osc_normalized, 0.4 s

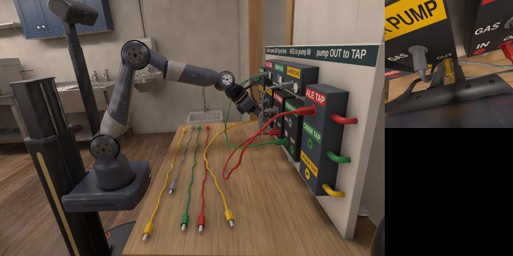R 692 92 115, 68 -2 -73, -2 -100 0, 23. Base. Camera 490 -758 404, -10 94 -34, 99 7 -10

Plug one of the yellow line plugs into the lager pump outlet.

[-0.024, 0.004, 0.000, -0.005, 0.013, 0.004, 0.57, -0.002, 0.000, 0.000]
